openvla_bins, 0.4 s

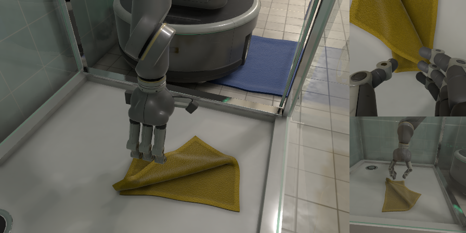R -51 73 700, -1 79 61, -27 59 -76, 40, tips 0 -32 176, 30 30 178, 0 31 178, -30 30 178. Camera 668, -1 -73 -68

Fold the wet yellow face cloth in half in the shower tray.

178 92 164 128 144 143 66 128 128 128 128 128 128 128 128 128 128 128 128
